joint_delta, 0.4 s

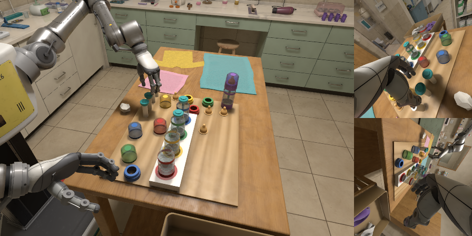R joints 72 81 -73 136 39 -27 -22, 619 -149 1052, 90 10 -42, -18 97 -16, 78, tips 11 4 134, 25 98 136, 6 98 135, -11 99 131. L joints 22 113 -23 138 90 -39 26, 487 374 988, 0 0 -100, -89 46 0, 60, tips 12 -12 134, 26 -88 135, 6 -89 135, -11 -44 71. Torso joints 626. Base. Camera 858 -357 1499, -24 73 -64, 94 33 2

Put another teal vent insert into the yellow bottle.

R500500500500500500500499t500500500i500499500m500499500r500500500 L489493492502474508509493t501495500i500505500m500505500r500500500 B500500500
